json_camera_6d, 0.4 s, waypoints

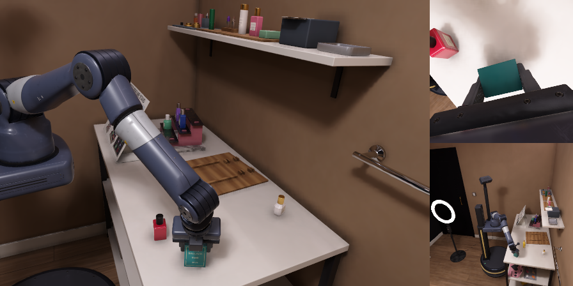R -50 271 771, -7 67 73, 100 5 5, 56. Base. Camera 605, 7 -92 -40
{"arm": {"position": [-0.050, 0.271, 0.771], "rotation": [0.005, -0.736, 0.677, 0.998, 0.049, 0.046], "gripper": 0.056}, "base": [0.000, 0.000, 0.000]}

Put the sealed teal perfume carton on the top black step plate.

{"arm": {"position": [-0.048, 0.242, 0.758], "rotation": [0.004, -0.736, 0.677, 0.998, 0.048, 0.046], "gripper": 0.046}, "base": [0.000, 0.000, 0.000]}
